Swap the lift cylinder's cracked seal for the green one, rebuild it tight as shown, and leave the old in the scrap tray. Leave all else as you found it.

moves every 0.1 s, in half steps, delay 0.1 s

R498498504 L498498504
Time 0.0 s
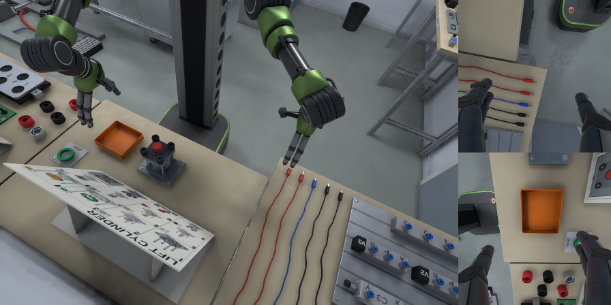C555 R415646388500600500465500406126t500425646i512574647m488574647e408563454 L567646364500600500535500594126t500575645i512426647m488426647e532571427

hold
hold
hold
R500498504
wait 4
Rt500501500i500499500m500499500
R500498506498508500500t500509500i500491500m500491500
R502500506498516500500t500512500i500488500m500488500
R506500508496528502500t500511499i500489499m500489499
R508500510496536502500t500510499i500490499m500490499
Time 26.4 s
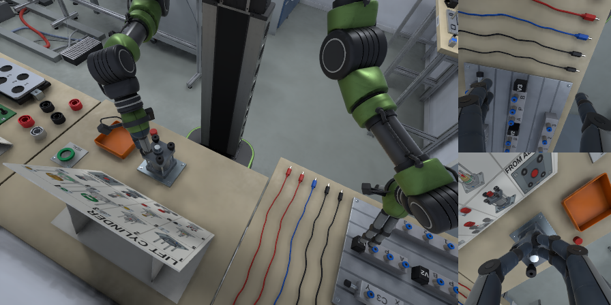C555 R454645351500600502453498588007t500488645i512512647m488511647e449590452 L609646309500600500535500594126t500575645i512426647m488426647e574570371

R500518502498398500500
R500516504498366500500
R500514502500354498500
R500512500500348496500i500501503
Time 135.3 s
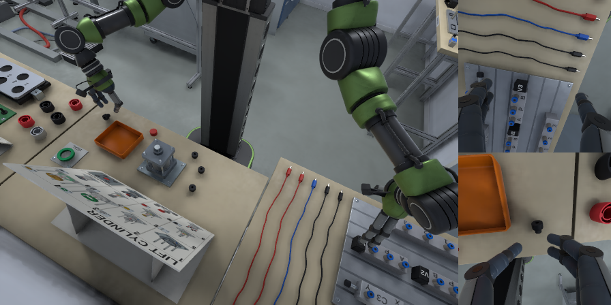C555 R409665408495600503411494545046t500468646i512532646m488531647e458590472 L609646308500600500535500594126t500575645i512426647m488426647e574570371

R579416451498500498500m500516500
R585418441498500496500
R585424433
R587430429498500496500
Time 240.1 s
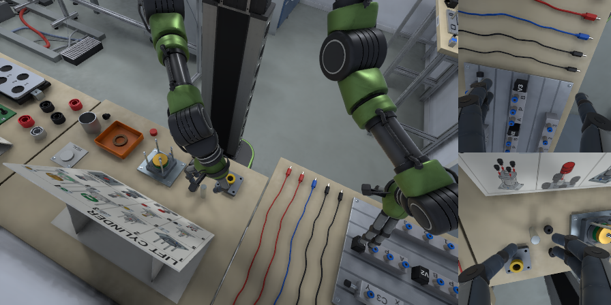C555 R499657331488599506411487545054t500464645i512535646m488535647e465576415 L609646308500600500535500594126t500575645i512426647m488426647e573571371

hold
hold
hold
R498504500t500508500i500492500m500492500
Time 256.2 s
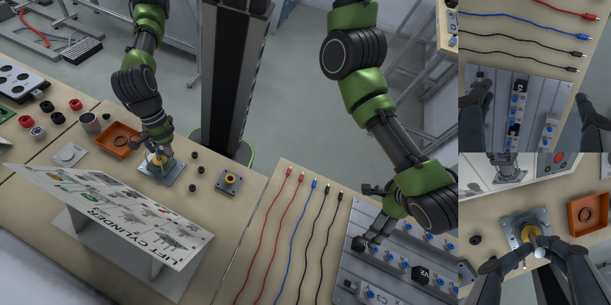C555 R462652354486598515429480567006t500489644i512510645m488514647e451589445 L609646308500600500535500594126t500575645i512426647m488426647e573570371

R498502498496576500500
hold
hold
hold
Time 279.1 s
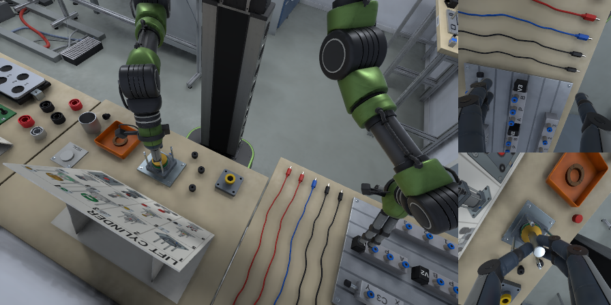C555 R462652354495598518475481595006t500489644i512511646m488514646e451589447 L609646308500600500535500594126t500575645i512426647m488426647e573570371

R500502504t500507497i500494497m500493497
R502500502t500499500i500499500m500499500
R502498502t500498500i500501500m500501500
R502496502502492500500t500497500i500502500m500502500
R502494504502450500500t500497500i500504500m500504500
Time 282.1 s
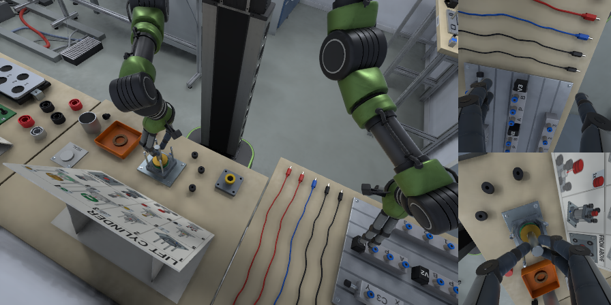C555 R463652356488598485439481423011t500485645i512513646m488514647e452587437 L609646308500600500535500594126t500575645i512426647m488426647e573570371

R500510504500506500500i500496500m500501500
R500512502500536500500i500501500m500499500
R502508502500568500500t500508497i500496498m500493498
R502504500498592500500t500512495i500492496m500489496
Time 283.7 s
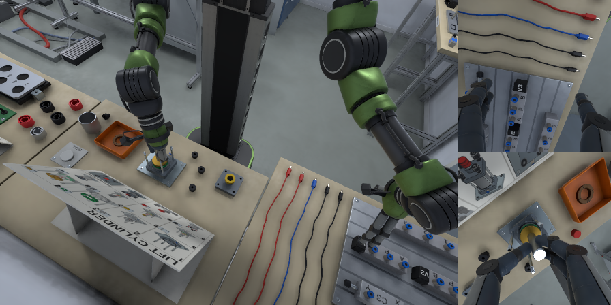C555 R462654354490598517453480586006t500488644i512509645m488513646e451589446 L609646308500600500535500594126t500575645i512426647m488426647e573570371

hold
R498500500500512500500
hold
hold
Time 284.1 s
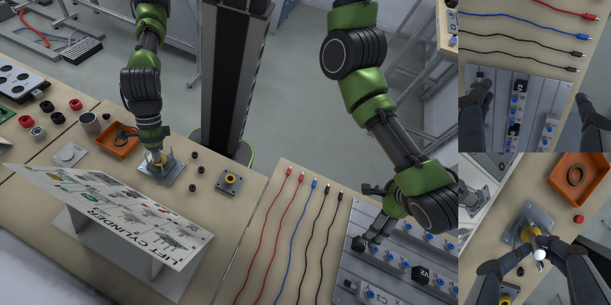C555 R462654354495598519474481595005t500488643i512509645m488513646e451589447 L609646308500600500535500594126t500575645i512426647m488426647e573570371

hold
R500494502t500508497i500493498m500491497
R502488502t500501500i500499500m500499500
R502486502t500499500i500501500m500501500
R502488502500492500500t500498499i500503499m500503499
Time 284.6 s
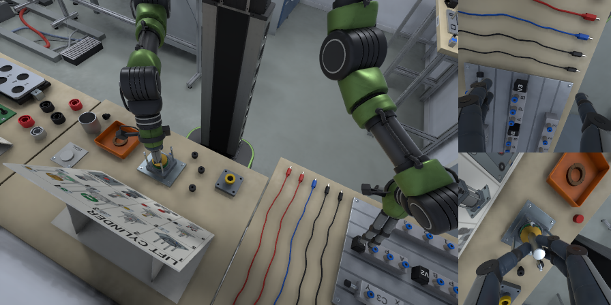C555 R462653354495598519474481595008t500487644i512510646m488514647e451589446 L609646308500600500535500594126t500575645i512426647m488426647e573570371

R502490504500452500500t500497499i500504499m500503499
R504492506500404500500t500493500i500509500m500506499
R504494508500370500500t500491501i500509501m500506500
R504496508500356500500t500495501
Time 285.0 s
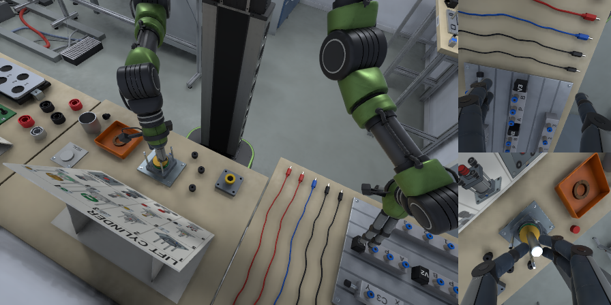C555 R462652354488598516444480581019t500481644i512516645m488519646e451589446 L609646308500600500535500594126t500575645i512426647m488426647e573570371

R504498508500352498500t500498501m500502501
R502498506500352498500t500500501
R502498506500352498500
R500498508500352498500
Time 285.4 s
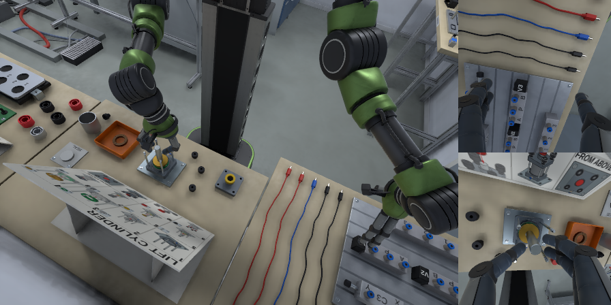C555 R463651355480598501403480509027t500477645i512521646m488522647e451588443 L609646308500600500535500594126t500575645i512426647m488426647e573570371

R498500510502352498500
R496498508502362498500
R498500508502402498500
R498498504
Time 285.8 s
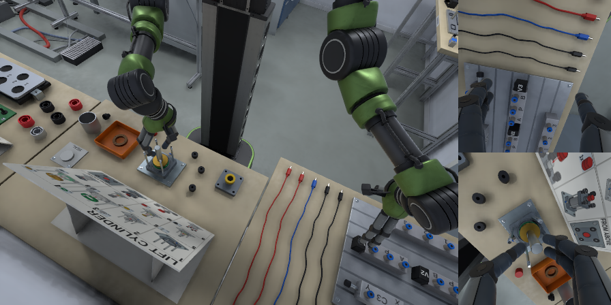C555 R462652356486598486429480433027t500478645i512521646m488522647e451587439 L609646308500600500535500594126t500575645i512426647m488426647e573570371

R498500504502482500500
hold
hold
R500498502
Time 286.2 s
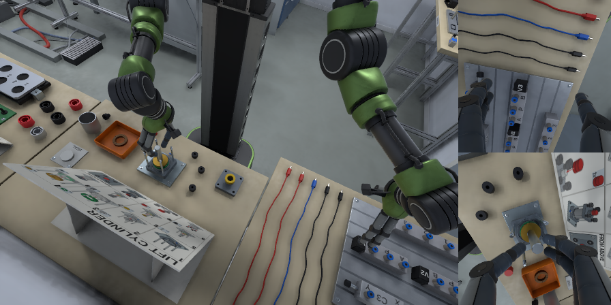C555 R462652356488598485439481423027t500478645i512521646m488522647e452587437 L609646308500600500535500594126t500575645i512426647m488426647e573570371

R502498500t500505500i500496501m500494500
R504500498
R504500498498500502500t500505500i500496500m500494500
Rt500505500i500494500m500494500
Rt500505500i500494500m500494500
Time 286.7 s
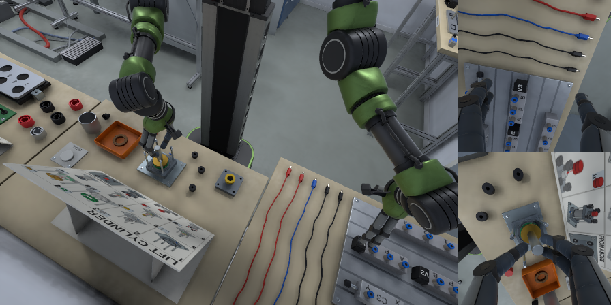C555 R463652356488598485439481423018t500482645i512518647m488517647e452587437 L609646308500600500535500594126t500575645i512426647m488426647e573570371

Rt500505500i500495500m500499500
Rt500499500i500494500m500500499
Rt500499500i500494500
R498502502t500505498i500497498m500495498
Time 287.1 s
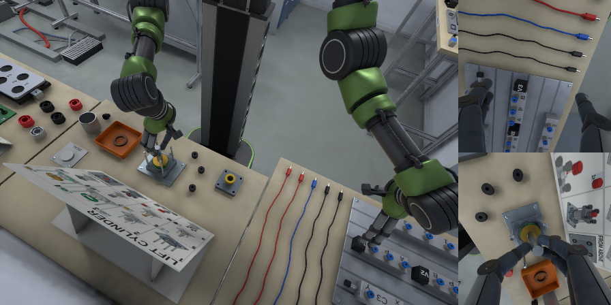C555 R463652356487598485439480423011t500486646i512512647m488515647e452587437 L609646308500600500535500594126t500575645i512426647m488426647e573570371

R498508504t500513495i500493497m500489497
R500510504500522500500t500517493i500491495m500486495
R502510502500562500500t500516493i500490495m500486495
R502510500500596500500t500516493i500489495m500484494
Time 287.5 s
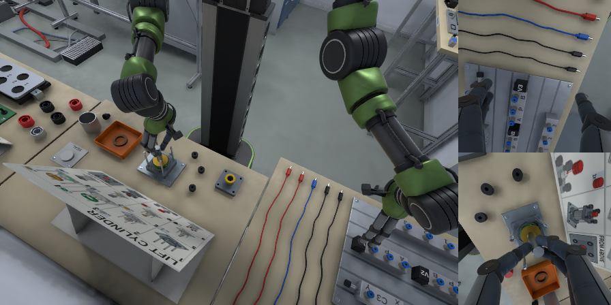C555 R463652356487598485437480425006t500488645i512509646m488514647e452587437 L609646308500600500535500594126t500575645i512426647m488426647e573570371

R500508498500616498500t500518491i500488494m500482492
R498508498500622498500t500518491i500487494m500481492
R498508498500624498500
R496508500500626498500
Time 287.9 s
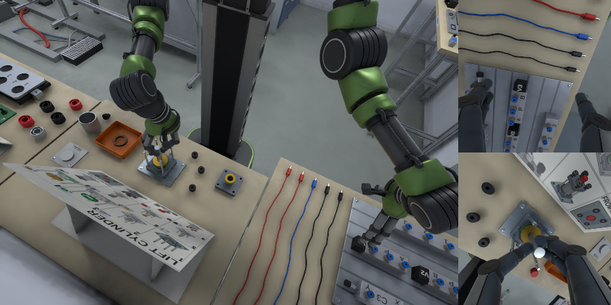C555 R463653355480598495405480475005t500489644i512509645m488514647e451587439 L609646308500600500535500594126t500575645i512426647m488426647e573570371

R496508500498626498500
R494508502498624500500
R492508502498624500500
R492508504498624500500
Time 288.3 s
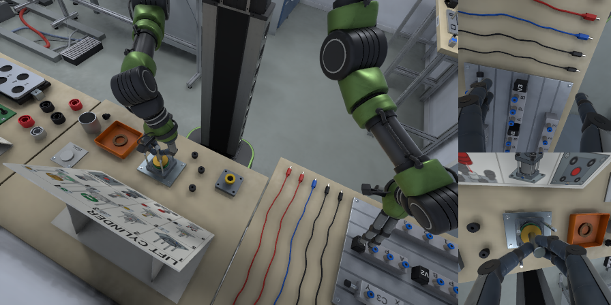C555 R463653354482598509413480545005t500489644i512509645m488514647e451588443 L609646308500600500535500594126t500575645i512426647m488426647e573570371

R492510504498624500500
R492510504498602498500
R494508504498564498500
hold
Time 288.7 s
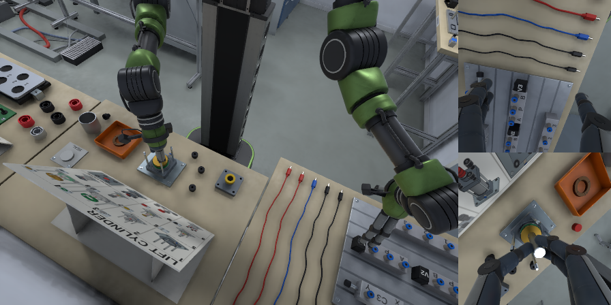C555 R462653354492598518463480591004t500490644i512509645m488514647e451589446 L609646308500600500535500594126t500575645i512426647m488426647e573570371

R498508506
hold
hold
R500502506t500513495i500491496m500484494
R502498504t500504499i500497499m500495499
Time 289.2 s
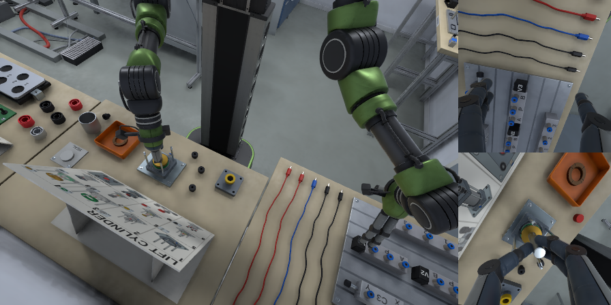C555 R462653354495598518474481595004t500490643i512508645m488514647e451589446 L609646308500600500535500594126t500575645i512426647m488426647e573570371

R502494504t500499500i500501500m500501500
R502494504t500498500i500502500m500502500
R500492504t500497500i500503500m500503500
Rt500496500i500504500m500503500
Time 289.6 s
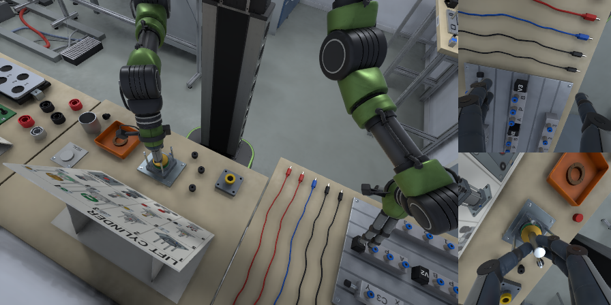C555 R462652354495598519474481595009t500487644i512510646m488517647e451589446 L609646308500600500535500594126t500575645i512426647m488426647e573570371

Rt500492500i500511500m500506499
Rt500493501i500512500m500504499
R500498502t500495501i500510500m500502499
Ri500503501
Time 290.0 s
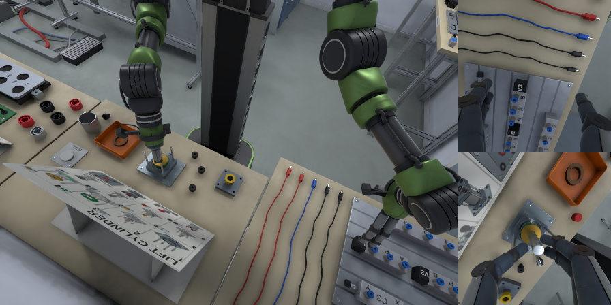C555 R462652354495598519474481595023t500480645i512519646m488521647e451589447 L609646308500600500535500594126t500575645i512426647m488426647e573570371

Rt500498501
Rt500497501i500498501
R500498502500474500500
R502498504500426500500t500496501i500499500
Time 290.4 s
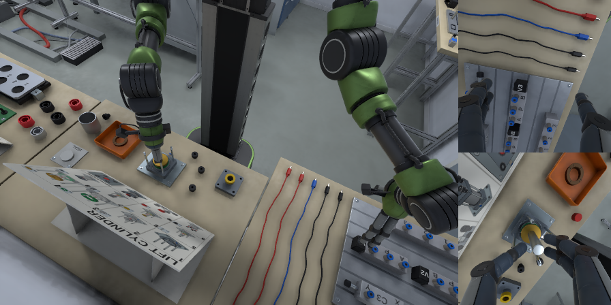C555 R462651354495598519474481595025t500479645i512522647m488522646e451589447 L609646308500600500535500594126t500575645i512426647m488426647e573570371

R504500506500384500500
R504500506500362500500
R504500506500354500500t500499500
R502498508500352498500t500501500
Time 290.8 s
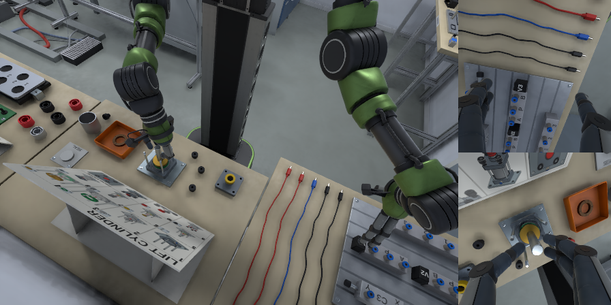C555 R463651355484598512422480559028t500476646i512522647m488522646e451589445 L609646308500600500535500594126t500575645i512426647m488426647e573570371

R502498508500352498500
R500498510500352498500
R498500510500352498500
R496498508500352498500
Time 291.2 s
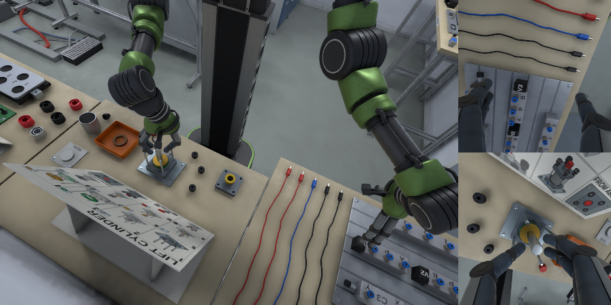C555 R463651355480598495405480477027t500477646i512522647m488522646e451588441 L609646308500600500535500594126t500575645i512426647m488426647e573570371

R498500508502378498500
R498498506502426500500
R500498504502468500500
hold
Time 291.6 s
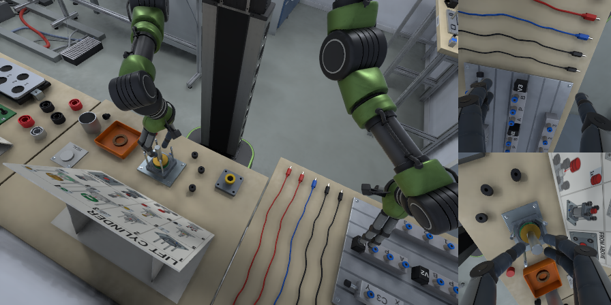C555 R463651356488598485437481424027t500477646i512522647m488522646e452587438 L609646308500600500535500594126t500575645i512426647m488426647e573570371

hold
hold
R500500502t500505500i500495500m500497501
R500502500t500506500m500496501
Rt500506500i500494500m500495500
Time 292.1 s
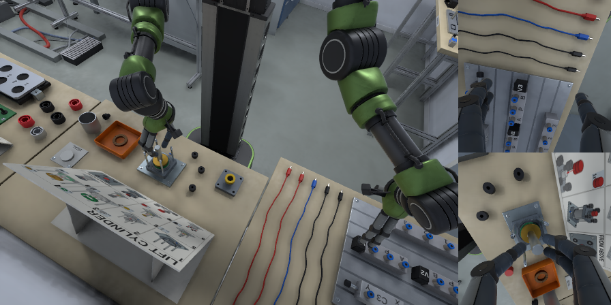C555 R463651356488598485439481423023t500480646i512519647m488521647e452587437 L609646308500600500535500594126t500575645i512426647m488426647e573570371

Rt500506500i500494500m500494500
Rt500506500i500494500m500494500
Rt500506500i500494500m500494500
Rt500501499i500494499m500499499
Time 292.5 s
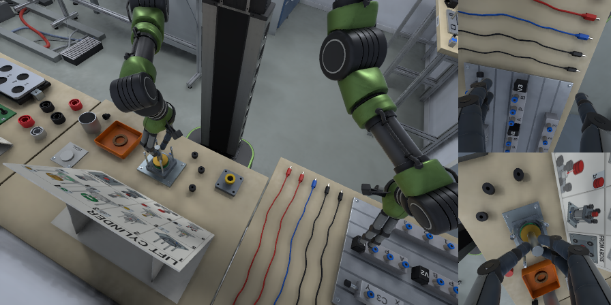C555 R463652356488598485439481423011t500486646i512513647m488515647e452587437 L609646308500600500535500594126t500575645i512426647m488426647e573570371

Ri500497500
R498506504t500511496i500494498m500492497
R500510504500506500500t500517493i500490496m500487496
R500510504500536500500t500518492i500489495m500486495
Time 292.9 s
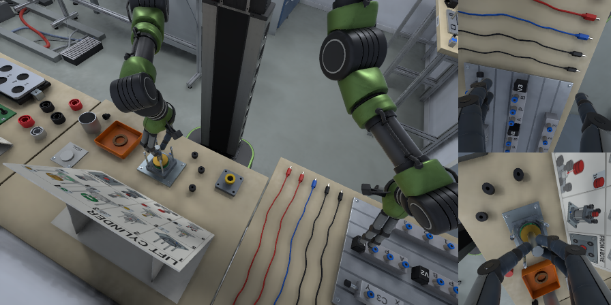C555 R463652356488598485439481423007t500487646i512510647m488514647e452587437 L609646308500600500535500594126t500575645i512426647m488426647e573570371

R500510502500568500500t500518492i500488494m500484494
R500508500500594500500t500519491i500487493m500482492
R500508498500604500500t500520491i500485493m500480492
R500508498500606500500
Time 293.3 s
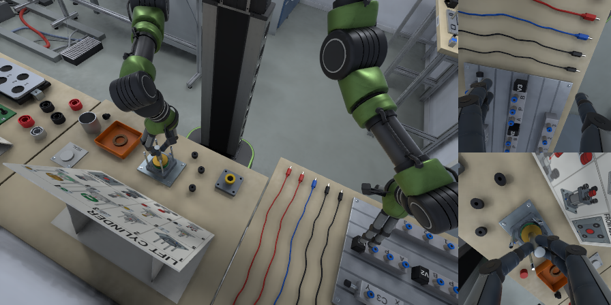C555 R463653356483598491414480452005t500490644i512509646m488514647e452587438 L609646309500600500535500594126t500575645i512426647m488426647e573570371

R498508498500606498500t500519491
R498508500500608498500t500518491m500479491
R496508502498608498500
R496508502498608500500
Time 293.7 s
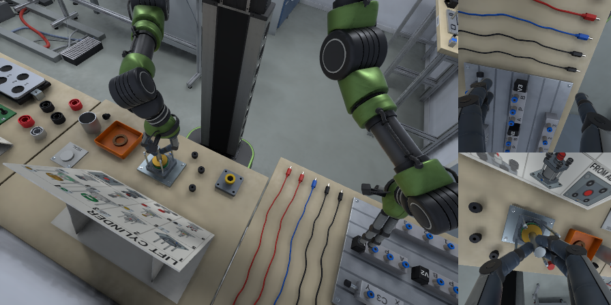C555 R463653355480598503403480512004t500490644i512510646m488515647e451588441 L609646308500600500535500594126t500575645i512426647m488426647e573570371

R494508500498608500500
R494508500500608500500
R492508502500606498500
R492510502498606500500
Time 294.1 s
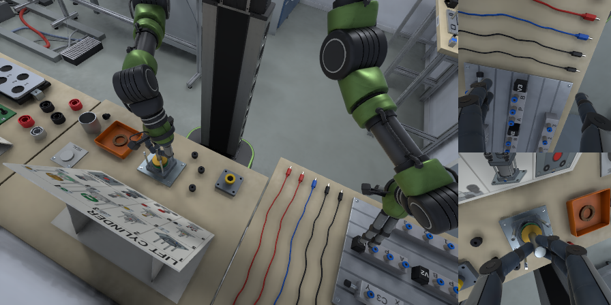C555 R463653354485598514429480567004t500490644i512510646m488515647e451589444 L609646309500600500535500594126t500575645i512426647m488426647e573570371

R492510502498600500500
R494510504498572500500
hold
hold
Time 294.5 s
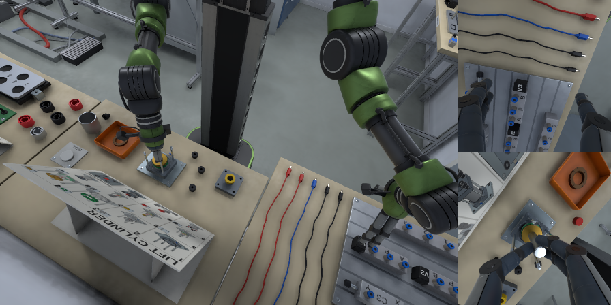C555 R462653354495598518471481594004t500491644i512510646m488515647e451589446 L609646308500600500535500594126t500575645i512426647m488426647e573570371

hold
R498510506500502500500
hold
Rt500517492m500478490
R498506506t500509497i500492497m500489496
R500500504t500501500i500499500m500499500
R502496504t500499500i500501500m500501500
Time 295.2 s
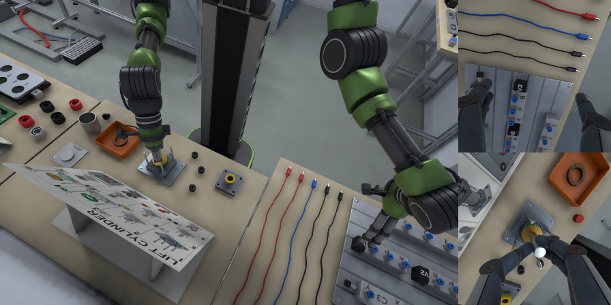C555 R462653354495598518474481595005t500490645i512510646m488515647e451589446 L609646308500600500535500594126t500575645i512426647m488426647e573570371

R502494504t500498500i500503500m500502500
Rt500497500i500504500m500503500
R500492504t500491500i500510500m500507499
Rt500490500i500511500m500507499
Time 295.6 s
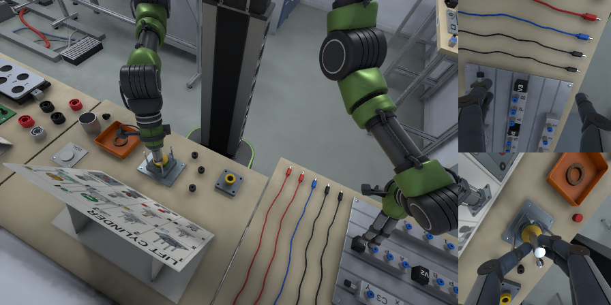C555 R462652354495598519474481595012t500487645i512513646m488519648e451589447 L609646308500600500535500594126t500575645i512426647m488426647e573570371

Rt500493500i500508500m500503499
Ri500503500m500499499
Rm500498500
Rt500498501
hold
R500494502t500492501i500504500m500504500
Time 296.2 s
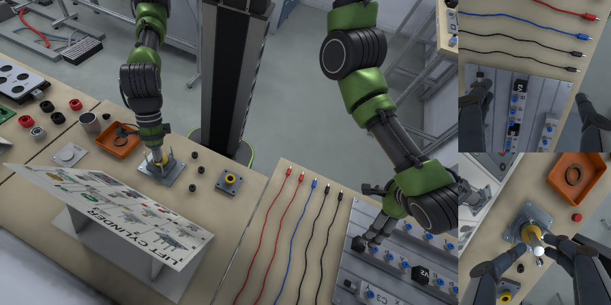C555 R462652354495598518474481595026t500479645i512522646m488522647e451589447 L609646308500600500535500594126t500575645i512426647m488426647e573570371

R500476502t500488500i500507500m500507500
R500456502t500487500
R508454500500492500500t500489500
R520462498498482498500t500497500
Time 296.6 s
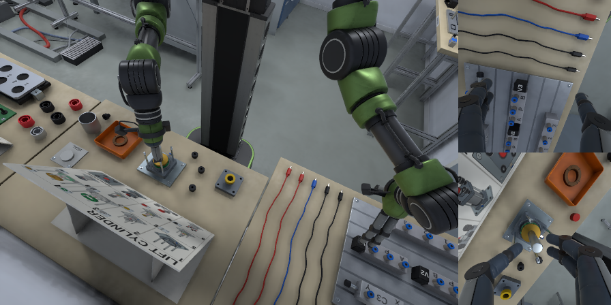C555 R462648354495598518474481595041t500470645i512528646m488527647e451589447 L609646308500600500535500594126t500575645i512426647m488426647e573570371

R546476495496470496500t500503500
R572486491494464494500
R594498487494460494500
R608506485494460494500t500502500
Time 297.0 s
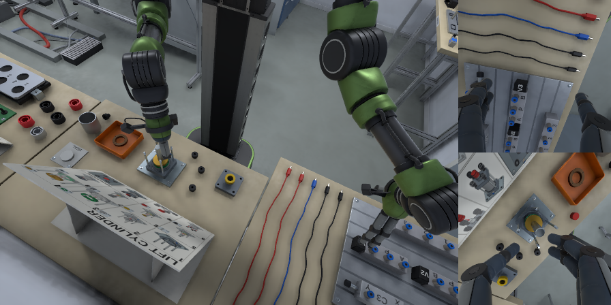C555 R469643353494599516460483590043t500468645i512529646m488529647e452589446 L609646308500600500535500594126t500575645i512426647m488426647e573570371

R616516481494460494500
R620522481492460494500
R618528481492460494500
R616534483492460494500
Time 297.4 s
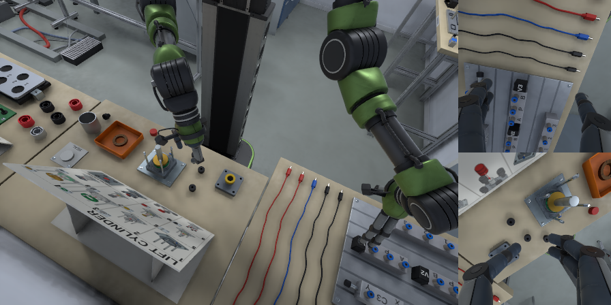C555 R488645349494599511439488579042t500470645i512529646m488529647e457587440 L609646308500600500535500594126t500575645i512426647m488426647e573570371

R614542483494460494500
R608552483494460492500
R594562487494460492500
R574568489492462492500
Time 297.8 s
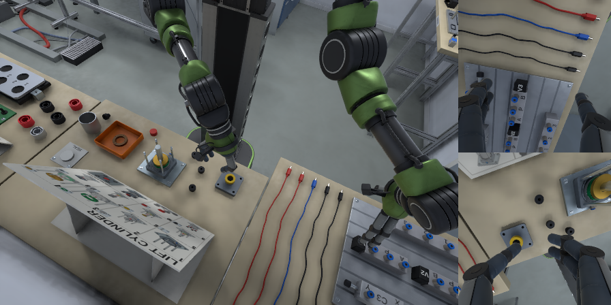C555 R509653346494600506422492562042t500470645i512529646m488529647e464584432 L609646308500600500535500594126t500575645i512426647m488426647e573571371

R548562495494472494500
R522550498494482496500
R506530502496490498500
R500514504
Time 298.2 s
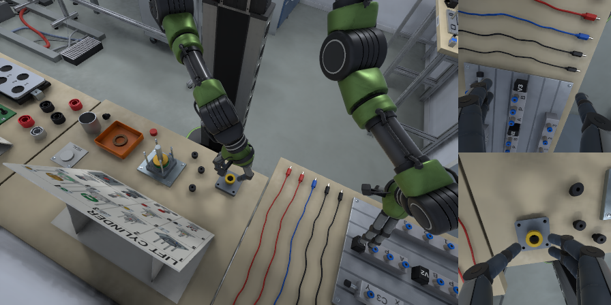C555 R519664344497600502412496547042t500470645i512529646m488529647e469580425 L609646308500600500535500594126t500575645i512426647m488426647e573571371

hold
hold
hold
R498506502
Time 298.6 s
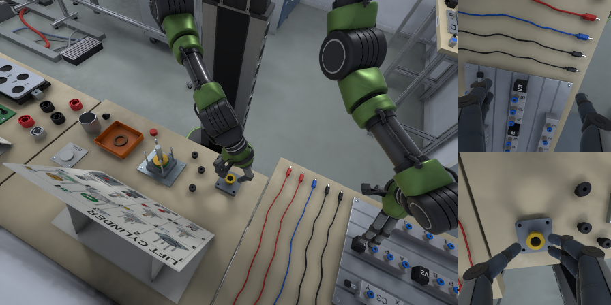C555 R519665344497600501411497545042t500470645i512529646m488529647e469580425 L609646308500600500535500594126t500575645i512426647m488426647e573571371

R498514502500500498500
R498522502
R498526502
R498518502500500500500
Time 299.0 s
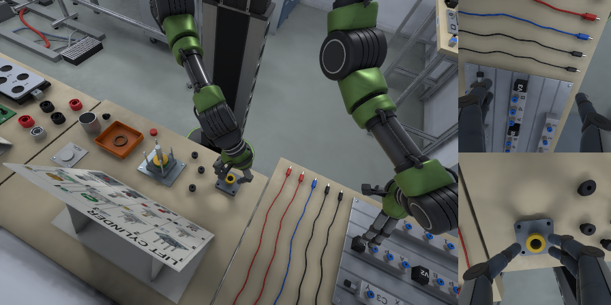C555 R519668344498600501411498545042t500470645i512529646m488529647e469579424 L609646308500600500535500594126t500575645i512426647m488426647e573571371

hold
hold
hold
R500500504t500504500i500496500m500496500
R500500506t500512500i500489500m500488500
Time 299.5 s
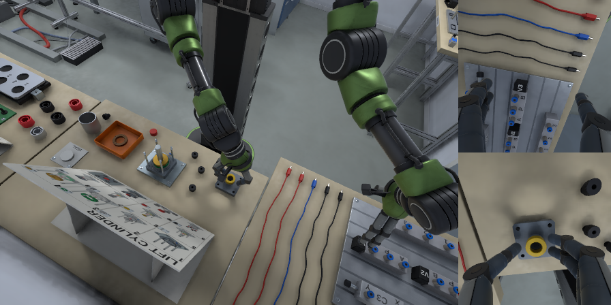C555 R519670344498600501411497545042t500470645i512529646m488529647e470578422 L609646308500600500535500594126t500575645i512426647m488426647e573571371

Ri500489500
Rt500502500i500498500m500498500
Rt500504498i500498499m500497498
Rt500507497i500496498m500494497
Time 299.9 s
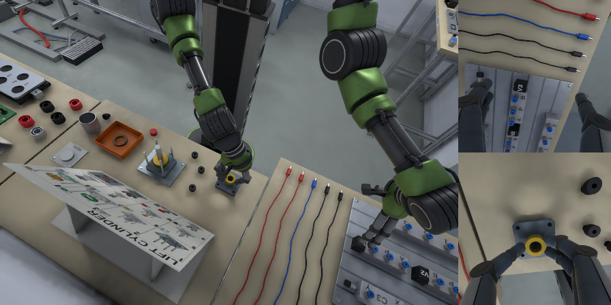C555 R519670344498600501411497545028t500477646i512522647m488523647e470578422 L609646308500600500535500594126t500575645i512426647m488426647e573571371

hold
R498496502t500508497i500494498m500492498
R498488502t500508498i500494499
R496478504
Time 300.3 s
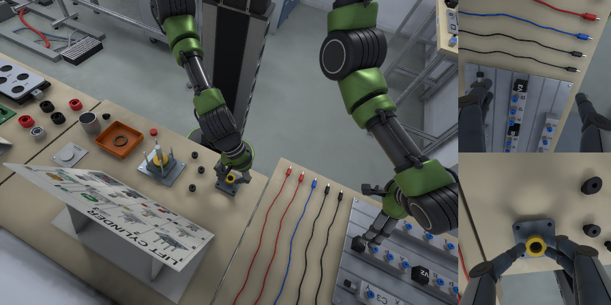C555 R519670344498600501411497545026t500478645i512522646m488522646e470578423 L609646308500600500535500594126t500575645i512426647m488426647e573571371

R486452506t500507498
R468426510
R438410513
R412410519
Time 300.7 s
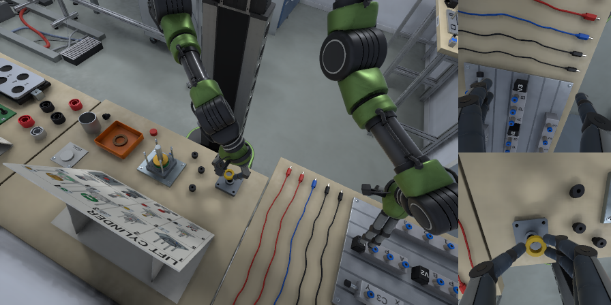C555 R516662345498600501411498545026t500478645i512521646m488522646e467581427 L609646308500600500535500594126t500575645i512426647m488426647e573571371

R390420525
R378430527
R372442528
R368450528
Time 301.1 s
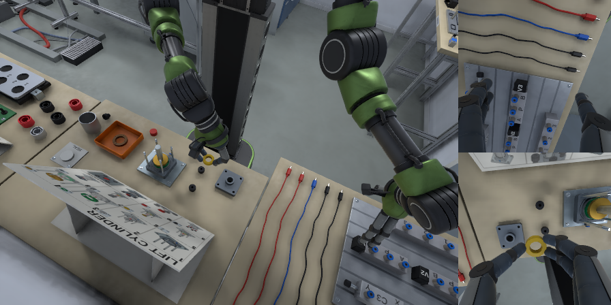C555 R498648348498600501411498545026t500478645i512521646m488522646e459586437 L609646308500600500535500594126t500575645i512426647m488426647e573571371

R366460528
R366470528
R374484528
R390498525
